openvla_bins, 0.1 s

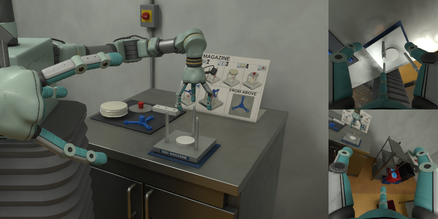R -111 -9 503, 67 0 74, 72 24 -65, 142, tips 0 -82 147, 71 41 147, -71 41 147. L 115 -22 1313, 3 94 35, 85 16 -51, 108, tips 0 62 147, 53 -31 147, -54 -31 148. Base. Camera 1496, 1 -94 -34

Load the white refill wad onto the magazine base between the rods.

128 128 128 128 128 128 255 128 128 128 128 128 128 128 128 128 120 123 133 132 132 116 255 128 130 128 130 127 128 126 127 128 128 128 128
